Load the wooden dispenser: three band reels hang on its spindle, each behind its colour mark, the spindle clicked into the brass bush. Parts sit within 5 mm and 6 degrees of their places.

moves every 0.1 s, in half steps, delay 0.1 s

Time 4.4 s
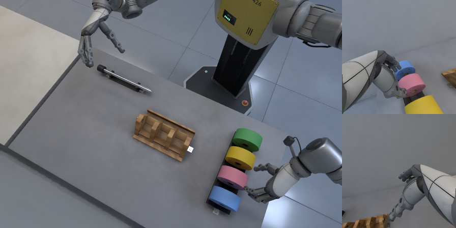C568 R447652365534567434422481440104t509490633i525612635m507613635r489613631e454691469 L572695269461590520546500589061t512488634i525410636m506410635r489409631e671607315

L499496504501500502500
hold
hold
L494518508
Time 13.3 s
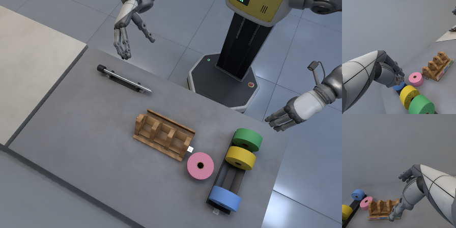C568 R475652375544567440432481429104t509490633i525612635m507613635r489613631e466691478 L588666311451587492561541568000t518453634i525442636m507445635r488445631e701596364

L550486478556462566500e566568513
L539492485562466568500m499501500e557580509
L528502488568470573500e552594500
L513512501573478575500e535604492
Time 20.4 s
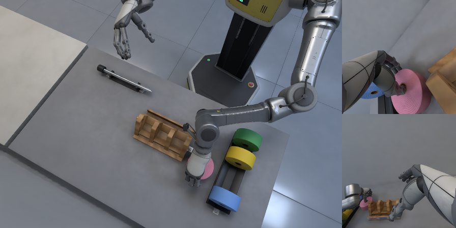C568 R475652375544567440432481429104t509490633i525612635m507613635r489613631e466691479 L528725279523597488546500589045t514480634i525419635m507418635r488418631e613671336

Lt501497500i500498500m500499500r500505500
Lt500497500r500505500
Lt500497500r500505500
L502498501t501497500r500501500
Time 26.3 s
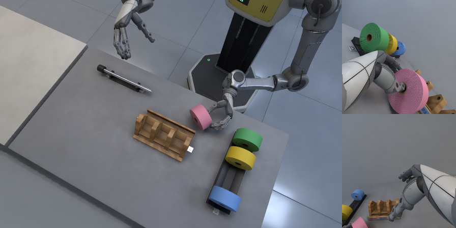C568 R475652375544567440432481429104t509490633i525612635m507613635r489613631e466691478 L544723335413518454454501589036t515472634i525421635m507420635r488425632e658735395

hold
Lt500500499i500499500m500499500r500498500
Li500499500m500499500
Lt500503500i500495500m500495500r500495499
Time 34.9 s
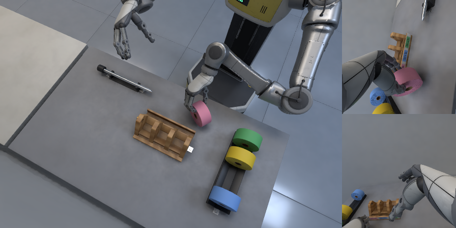C568 R475652375544567440432481429104t509490633i525612635m507613635r489613631e466691478 L532713349523587456589500546043t514477634i525418635m507418635r489419631e618683339

L486400525500516500500t502471491m499511497r500503500e472446487
L482402511498524501500t502471492r500503500e483438482
L482414495498530501500t502471491r500503500e502442479
L482438474498534501500t502471491r500503500e525454477
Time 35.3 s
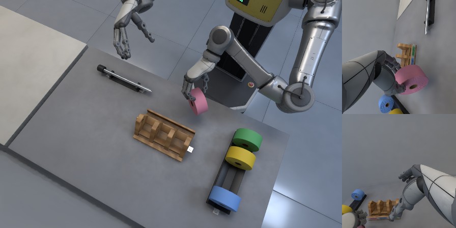C568 R475652376544567440432481429104t509490633i525612635m507613635r489613631e466691478 L527692353516587452595500531043t514477634i525418636m506417636r489425631e613670335

L482460459498538501500t502471491r500503500
L484478450498538501500t502471491r500501500
L485488444498536501500t502471491r500497501
L483496440499536502500t502471491
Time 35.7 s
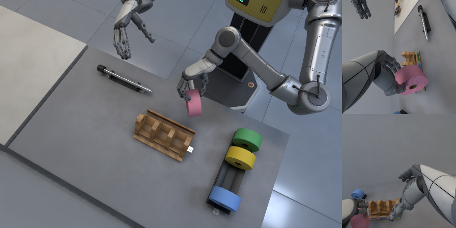C568 R475652375544567440432481429104t509490633i525612635m507613635r489613631e466691478 L523685345504586449600500507043t514477634i525418636m506417636r489428631e620664332

L485500438499538502500t501471491
L487502437497538503500t501471491r500501500
L485502438497538503500t501471491r500502499
L485502440498536501500t501471491r500501499
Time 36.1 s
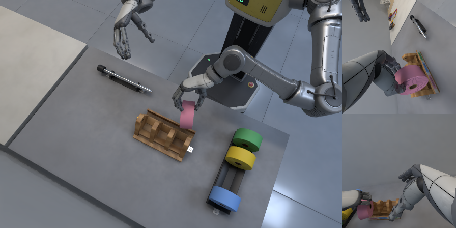C568 R475652375544567440432481429104t509490633i525612635m507613635r489613631e466691478 L518685332490585449598500479043t514477634i525418636m506417636r489425632e630662329

L486500444498532501500t501471491
L490498457499524502500t501471491
L496498472499516502500t501471491m500511497r500502500
L501498487t501471491
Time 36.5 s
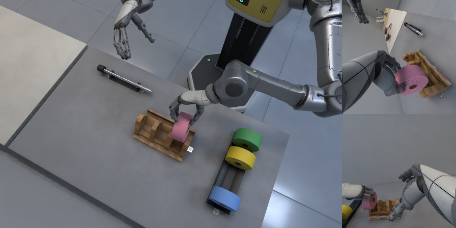C568 R475652375544567440432481429104t509490633i525612635m507613635r489613631e466691478 L514686321478585452590499457043t514477634i525418636m506417636r489426631e633657328

Lt501471491r500501500
Lt501471491r500497501
Lt501471491
L502496499501500502500t501471491
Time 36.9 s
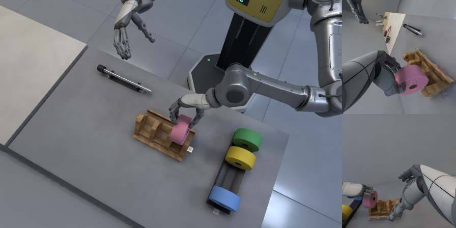C568 R475652375544567440432481429104t509490633i525612635m507613635r489613631e466691478 L514686319476585452589500454043t514477634i525418636m507417636r489427631e634657328

L500496494501500504500t500471491r500501500
L500498485502502506500t500471491
L500500484502502508500t500471491
L500502484505500509500t500471492r500499500
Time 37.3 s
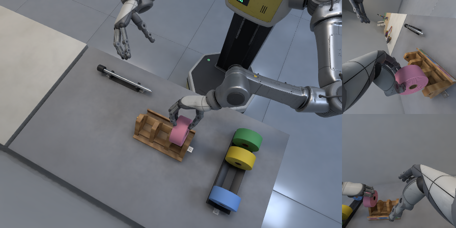C568 R475652375544567440432481429104t509490633i525612635m507613635r489613631e466691478 L513687317473584454589502454043t514477634i525418636m507417636r489426631e634657328

L502514491t500471492r500498500
L504528499t500471491
L502544501t500471491r500501499
L501554502498502501500t500471491r500503499
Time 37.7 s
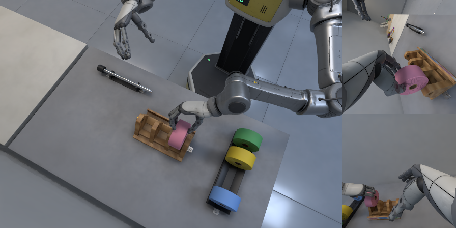C568 R475652375544567440432481429104t509490633i525612635m507613635r489613631e466691478 L513691315470585456588507454043t514477634i525419636m507418636r489425631e636661329

L501556502t500471491r500503499
L503550503t500471491
L505538503t500471492r500500501
L503526503t500471492
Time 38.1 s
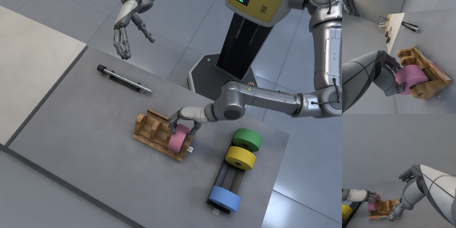C568 R475652375544567440432481429104t509490633i525612635m507613635r489613631e466691478 L513703315470584455588506453043t514477634i525419636m507418636r489428630e636668330

L503512503t500471492r500498501
Lt500471491r500497500
Lt499471491
Lt499471491r500500499
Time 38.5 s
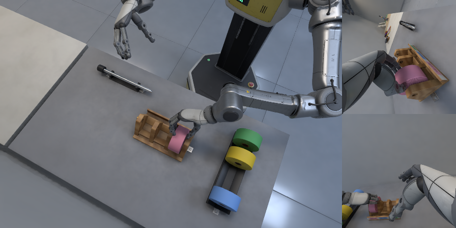C568 R475652375544567440432481429104t509490633i525612635m507613635r489613631e466691478 L513707315470584455588506453043t514477634i525419636m507418635r489426631e636671331

L502498499t499478494i499515497m500508498r500502500
L502500499t500492498i500505499m500503499r500501500
Lt500501500i500499500m500499500r500499500
Lr500498500
L502496499502498499500i499500500r500498500
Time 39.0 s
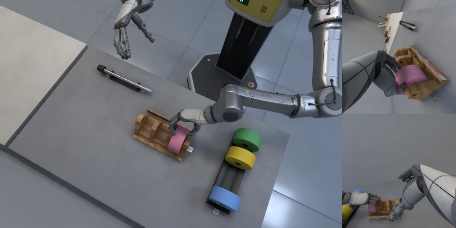C568 R475652375544567440432481429104t509490633i525612635m507613635r489613631e466691478 L513707315470584455588506453047t514479634i525417636m507416636r489425631e636671331

L502474499504494501500t500499500i499500500m500499500r500498500e495484495
L502446499509490504500t500502500i500497500m500497500r500496500
L508428492516482504500t499508500i500494500m500494500r500490500
L517428481520476505500t498509500i500493500m500493500r500487500
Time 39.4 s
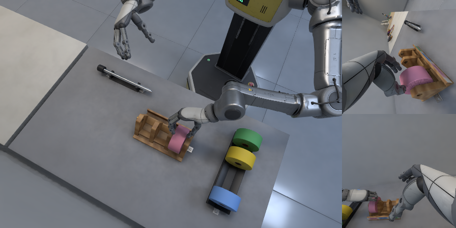C568 R475652375544567440432481429104t509490633i525612635m507613635r489613631e466691478 L513698314472587459591511461053t513482634i525413636m507412636r489419631e636666330

L526448468522474506500i500497500m500496500
L534476457524472506500m500500499
L539494448524472506500i500501500m500502500
L541500445524472506500
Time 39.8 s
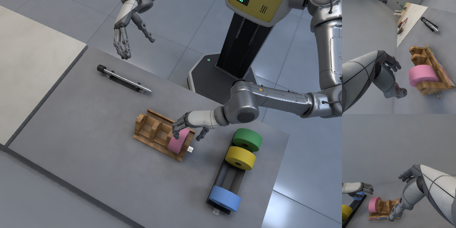C568 R475652375544567440432481429104t509490633i525612635m507613635r489613631e466691478 L519691307475591468596519480063t512488634i525410636m507409635r489410631e640664329

L543502445524470506500
L543504447524470506500
L541504447522472506500t500499500
L541504447522472506500
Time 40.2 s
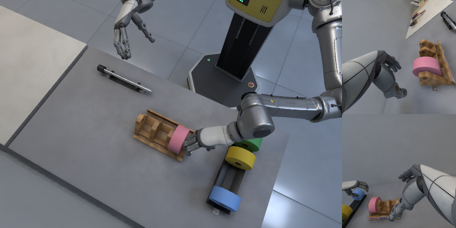C568 R475652375544567440432481429104t509490633i525612635m507613635r489613631e466691478 L529692294476596482596525509062t512488634i525410636m507410636r489410631e648666330

L543502447522472506500
L543504447522472506500
L541504447524470506500
L541502447524470506500
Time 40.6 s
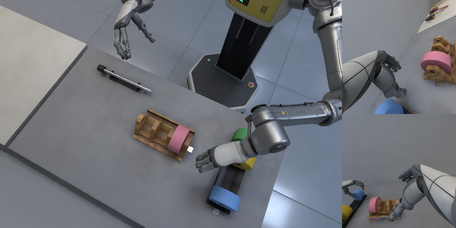C568 R475652375544567440432481429104t509490633i525612635m507613635r489613631e466691478 L537694284475596493591526531061t512488634i525410636m507410636r489410631e651667330

L543504447522472506500
L543504447522472506500
L541502447524470506500e504492499
L541502447524470506500
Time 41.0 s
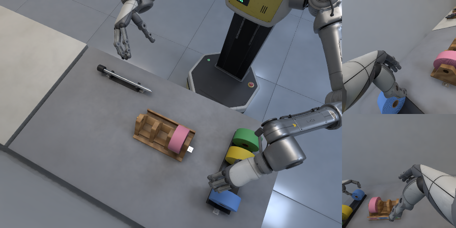C568 R475652375544567440432481429104t509490633i525612635m507613635r489613631e466691478 L546695272470595505581522555061t512488634i525410636m507410636r489410631e654667331

L542504449522472506500
L544504448522472506500
L543504447522470506500
L543504447522470506500
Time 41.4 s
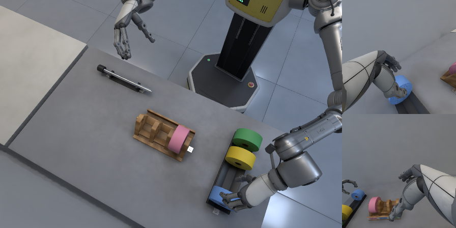C568 R475652375544567440432481429104t509490633i525612635m507613635r489613631e466691478 L555696261463592516566514574061t512488634i525410636m507410636r489410631e655666330

L541504451522472504500
L538502456520476505500
L529502469516482504500
L519500480511486501500
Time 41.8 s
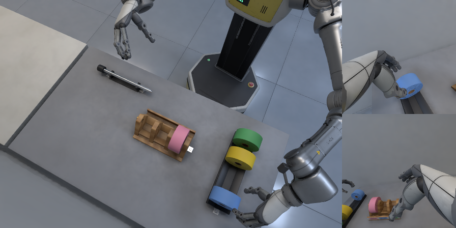C568 R475652375544567440432481429104t509490633i525612635m507613635r489613631e466691478 L563697250456587523550503587061t512488634i525410636m507410636r489410631e654665330

L508498492
L502498499500498500500
hold
hold
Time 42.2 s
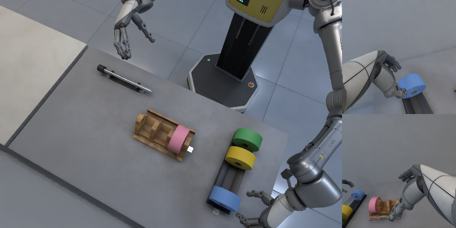C568 R475652375544567440432481429104t509490633i525612635m507613635r489613631e466691478 L564697248454586524546500589061t512488634i525410636m507410636r489410631e653664330

hold
hold
L499496504
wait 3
L492514508
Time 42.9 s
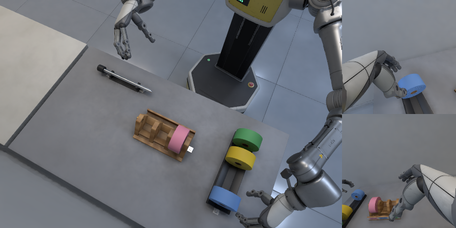C568 R475652375544567440432481429104t509490633i525612635m507613635r489613631e466691478 L564697248454586524546500589061t512488634i525410636m507410636r489410631e653664330

L481534514
L476544517
L478544517t500498500i500501500m500502500r500502500
L481536514t501495500i500505500m500505500r500505500
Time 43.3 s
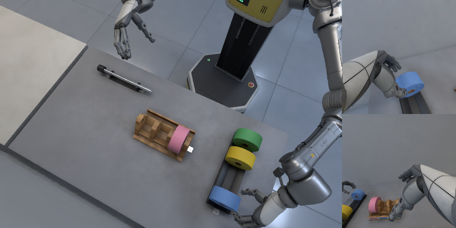C568 R475652375544567440432481429104t509490633i525612635m507613635r489613631e466691478 L560705251455586524546500589061t512488634i525410636m507410636r489410631e651669331

L486526510m500505500
L494512508t501496500i500505500m500505500r500505500
L497502505t501496500i500505500m500506500r500505500
L501498502i500506500m500501500r500505500
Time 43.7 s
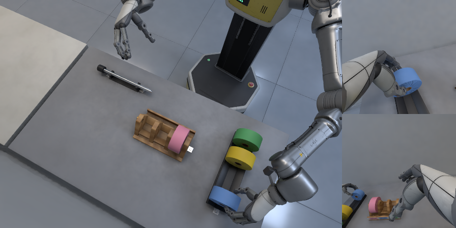C568 R475652375544567440432481429104t509490633i525612635m507613635r489613631e466691478 L557710252454586524546500589052t513483634i525415636m507415636r489415631e649671331

Lt501496500i500500499r500505500
Lt500493499i500504499m500503499r500501500
Lt502479496i499512498m500508498r500502500
Lt503466491i499521496m500512497r500505499
Lt503464489i498522495m499512497r500506499
L503494503498500501500t503463488i498523494m499513496r500506499
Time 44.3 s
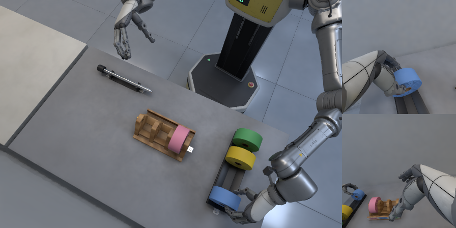C568 R475652375544567440432481429104t509490633i525612635m507613635r489613631e466691478 L557710252454586524546500589043t514478634i525419635m507419635r489419631e649671331

L508472500496504499500t503463488m499513496
L513446496491510496500t503464488r500506499
L521416492486516495500t503463488m500513497e505448486
L524396496484520494500t503463488m500512497
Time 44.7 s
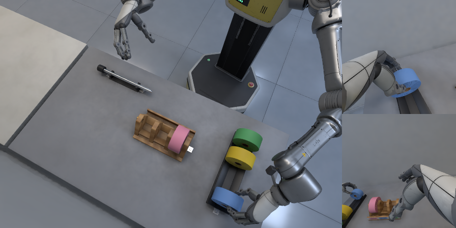C568 R475652375544567441432481429104t509490633i525612635m507613635r489613631e466691478 L559705251456587522549502587042t514478634i524420635m506420635r489420631e650669331

L516394504480524495500t503463488
L502408516478528494500t503463488
L488430530478528494500t503463488
L472450543478528494500t503463488
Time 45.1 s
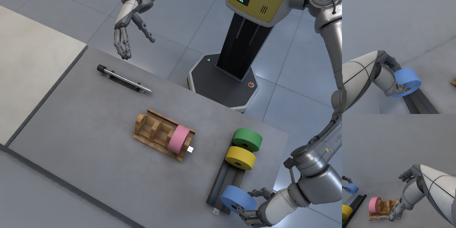C568 R475652375544567440432481429104t509490633i525612635m507613635r489613631e466691478 L562684252465593515566513574042t514479634i524420635m506420635r489420631e654657328

L459468555477528492500t503462488
L451480563477528492500t503462488
L446490569478528494500t503463488
L445494571478528494500t503462488
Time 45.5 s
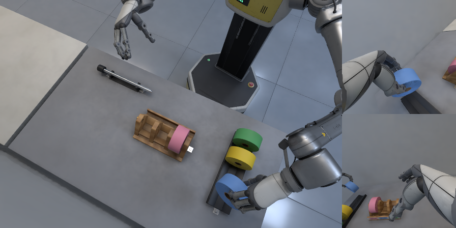C568 R475652375544567441432481429104t509490633i525612635m507613635r489613631e466691478 L554679262472596506579519558042t514479634i524420635m506420635r489420631e654657328

L443496572478528494500t503462488
L443494572478528494500t502462488
L443494572478530494500t502462487e470500498
L443496572478530494500t502462487e468500498
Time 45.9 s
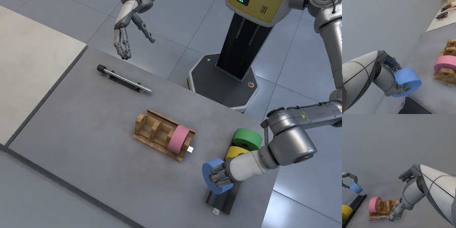C568 R475652375544567441432481429104t509490633i525612635m507613635r489613631e466691478 L541679276478597494590523536042t514479634i525420635m506420635r489420631e651658328

L443494572478528494500t502462488e465502499
L443494572478528494500t502463488e460498499
L445496571478528494500t502463488
L446496573478528494500t502462487
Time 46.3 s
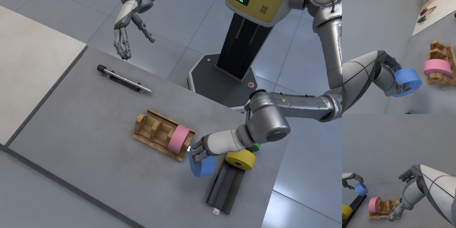C568 R475652375544567440432481429104t509490633i525612635m507613635r489613631e466691478 L529679291480596482597522512042t514479634i525420635m506420635r489420631e644658328

L446496573478528494500t502462487
L445496571475528492500t502462487
L447496571475528492500t502463488
L447496571478528494500t502463488
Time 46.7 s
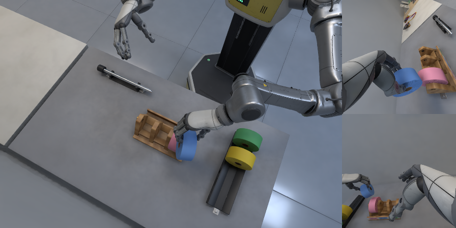C568 R475652375544567440432481429104t509490633i525612635m507613635r489613631e466691478 L515679307481592467598515485042t514478634i525420635m506420636r489420631e632657328

L447496571478528494500t502463488
L447498571476528494500t502463488
L452510565478526494500t501463488
L458524557482522495500t501463488
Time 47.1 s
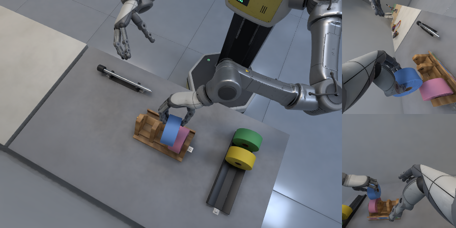C568 R475652375544567440432481429104t509490633i525612635m507613635r489613631e466691478 L504679320478588457593506465042t514478634i525420635m506420636r489420631e623656329

L475532536489514497500t501463487
L492530515494506502500t501463487
L503518503499502502500t501463488i498521495
Lt501463488
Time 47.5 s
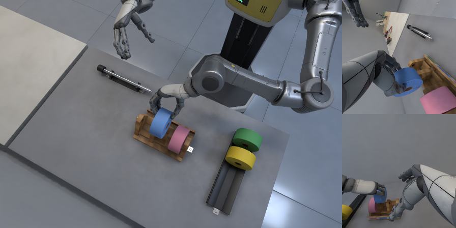C568 R475652375544567440432481429104t509490633i525612635m507613635r489613631e466691478 L497686327476584452589500455042t514478634i525420635m507420636r489420631e616659331

Lt501463488r500506499
Lt501463488
Lt501463487
Lt501463487
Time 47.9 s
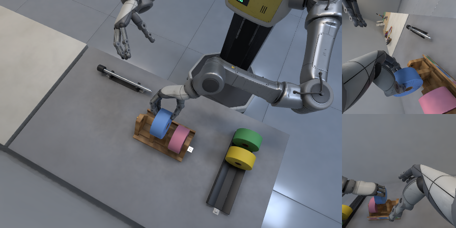C568 R475652375544567440432481429104t509490633i525612635m507613635r489613631e466691478 L497687327475584452589500454042t514478634i524420635m506420636r489420631e617659332

L504494501498500501500t501463488
L506494500t501463488
Lt501463488
L504496501t500463487
Lt500463487
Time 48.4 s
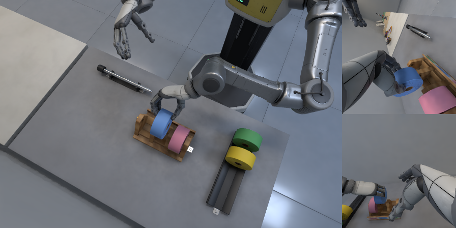C568 R475652375544567440432481429104t509490633i525612635m507613635r489613631e466691478 L497686327475584452589500454042t514478634i524420635m506420636r489420631e617659331

Lt500463488
L504502501t500463488
L506512500500502500500t500463488
L506522498t500463487
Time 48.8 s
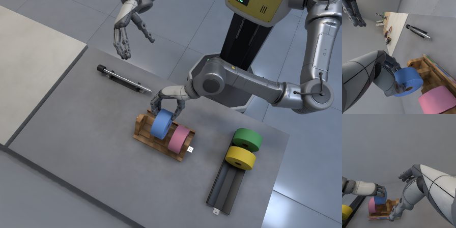C568 R475652375544567440432481429104t509490633i525612635m507613635r489613631e466691478 L498688327475584452589500454042t514478634i524420635m506420636r489420631e617660331

L504530499498500499500t500463487
L504540501t500463487
L503552503t500463487
L503556503t500463487
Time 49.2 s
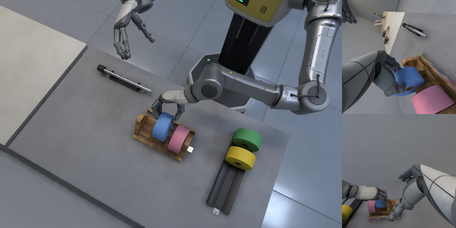C568 R475652375544567440432481429104t509490633i525612635m507613635r489613631e466691478 L498698327476584451589499454042t514478634i524420635m506420636r489421631e618666333

L505556503t500463487
L502546501t499463487
L502534501t499463487
L502518501t499463487m500513496
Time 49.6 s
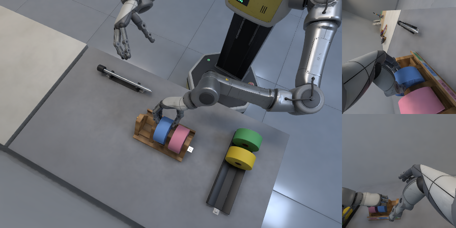C568 R475652375544567440432481429104t509490633i525612635m507613635r489613631e466691478 L498709327476584451589499454042t514478634i524420635m506420636r489421631e618672335

Lt499463487
L503506503t499463487
Lt499463487
Lt499463488i499521495
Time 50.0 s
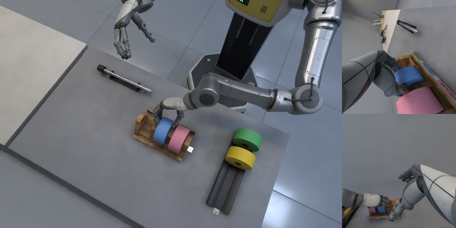C568 R475652375544567440432481429104t509490633i525612635m507613635r489613631e466691478 L498709327475584451589499454042t514479634i524420635m507420636r488421631e619673335

L502508501t499480495i500511498m500506498r500502500
Lt500499500i499500500m500500501r500499500
Lt500499500i499499500m500499500
L502508501t500499500i500499500m500499500r500499500
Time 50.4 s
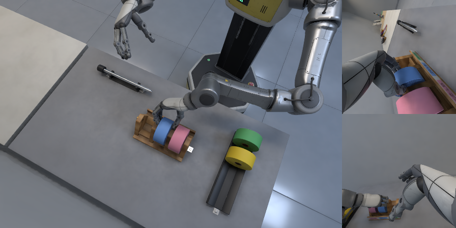C568 R475652375544567440432481429104t509490633i525612635m507613635r489613631e466691478 L498709327475584451589499454046t513481634i524420635m507419636r488420631e619673335

L502502501502500499500t500499500i500499500m500499500r500499500
L505498503i500499500m500499500r500499500
L505484503502498501500t500502500i500495500m500495500r500495500
L502458501505492503500t499505499i501493500m500493499r500492500
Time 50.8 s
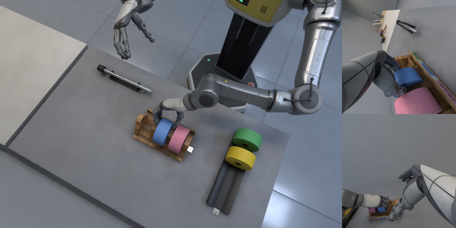C568 R475652375544567440432481429104t509490633i525612635m507613635r489613631e466691478 L498710327476584452589499454049t513483634i524418635m507418636r488418631e619673335

L508434498511486503500t499504499i501496500m500496499r500495500
L519424495516478504500t499504500i500495500m500496500r500495500
L537436490521474507500i500497500e523478487
L556460486523472508500i500498500e545498490
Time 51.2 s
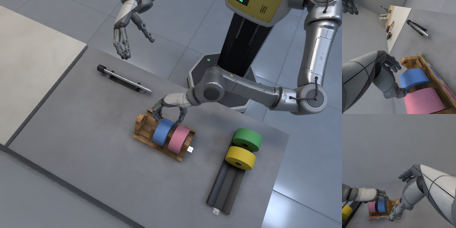C568 R475652376544567440432481429104t509490633i525612635m507613635r489613631e466691478 L502695326479588458595508468062t512488634i524410635m507410636r488410631e621668332

L570484483523470508500t500499500i500501500e559516494
L574496482522470506500t500499500i500501500
L576500481522470506500
L576502483522470506500
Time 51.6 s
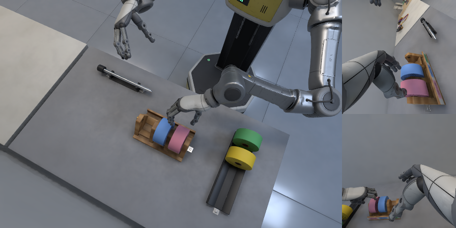C568 R475652375544567440432481429104t509490633i525612635m507613635r489613631e466691478 L515693323482593468598516489062t512488634i525410635m507410636r488410631e632671332

L576502483522470506500
L576500481522470506500
L576502481522470506500
L576502483522470506500
